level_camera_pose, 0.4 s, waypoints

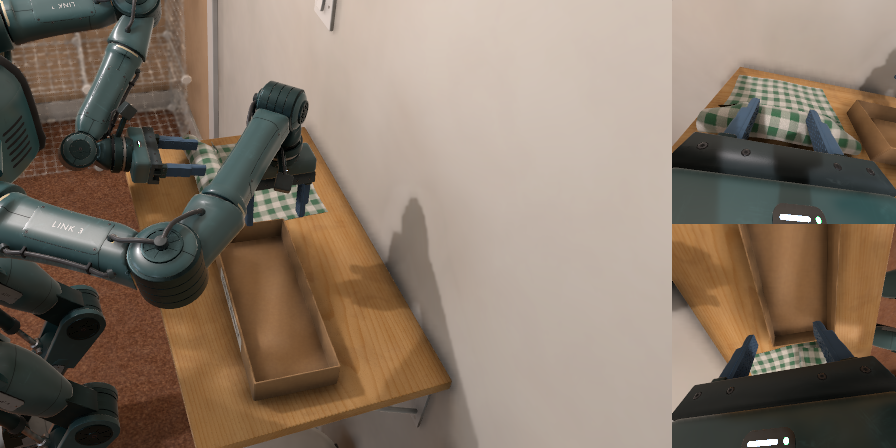R -17 761 846, 0 100 0, -93 0 -36, 78. L -178 809 1038, 92 21 34, 34 3 -94, 66. Base. Camera 879, 7 67 74, 99 -11 0
R496690462500600500407500464078 L456702510592521534534503406066 B500500500

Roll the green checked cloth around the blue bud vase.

L457702510592521534534503406066
